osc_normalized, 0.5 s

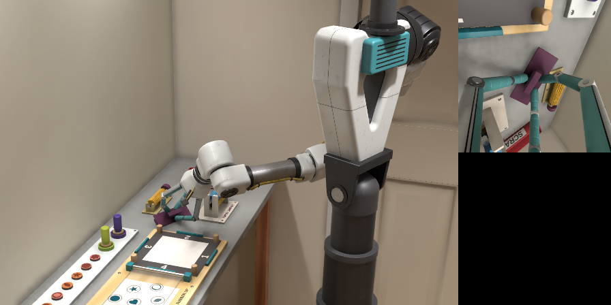R 565 47 30, 64 -5 -76, 76 -5 65, 21, tips 0 -20 198, 13 7 197, -13 7 197. Base. Camera -744 1155 898, 65 -66 -37, -71 -70 1

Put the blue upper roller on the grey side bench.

[-0.177, -0.118, 0.403, 0.177, 0.091, -0.122, 0.50, 0.000, -0.072, 0.011, 0.086, 0.056, 0.012, -0.083, 0.054, 0.012, 0.000, 0.000, 0.000]
